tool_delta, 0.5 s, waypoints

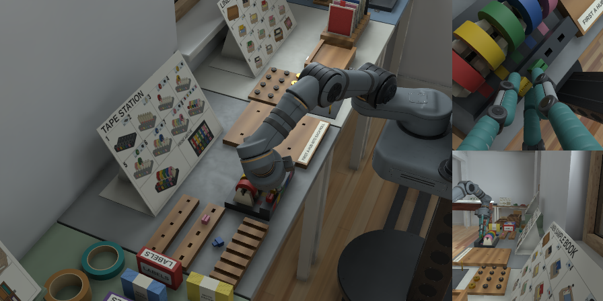R 125 1165 1149, 22 85 49, 33 -53 78, 19. Base. Camera 1232, -1 67 74, 100 1 0

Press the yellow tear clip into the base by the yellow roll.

R500501500500500500515 B500500500
